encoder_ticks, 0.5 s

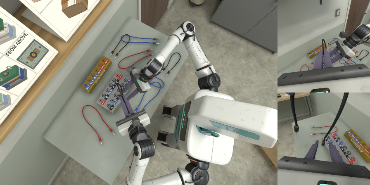R joints 108 53 -87 119 -89 58 34, 491 -72 230, 48 53 -70, 65 -75 -12, 45. L joints 94 28 -45 110 -101 81 30, 475 -20 400, 53 -68 -50, -79 -62 0, 5. Torso joints 325. Base. Camera 372 87 1085, 6 -22 -97, -97 -23 0
3281,2647,1061,3407,1037,2703,2436,45,3118,2369,1537,3298,904,2968,2384,5,325,0,0,2048

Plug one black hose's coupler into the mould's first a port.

3276,2617,1060,3378,1028,2700,2439,45,3120,2367,1536,3292,904,2967,2381,0,325,0,0,2048
